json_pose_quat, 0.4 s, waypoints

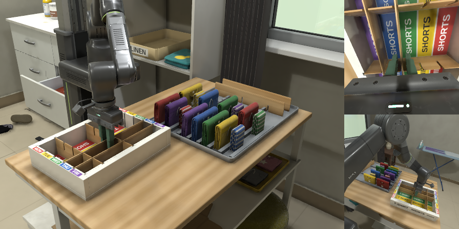R 547 -377 59, 0 0 -100, -100 -6 0, 18. Base. Camera 1324 -944 638, -59 66 -45, 74 67 1
{"arm": {"position": [0.547, -0.377, 0.059], "rotation": [0.001, -0.727, 0.686, 0.001], "gripper": 0.018}, "base": [0.000, 0.000, 0.000]}

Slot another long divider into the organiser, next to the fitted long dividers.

{"arm": {"position": [0.548, -0.356, 0.114], "rotation": [0.001, -0.706, 0.708, 0.001]}}
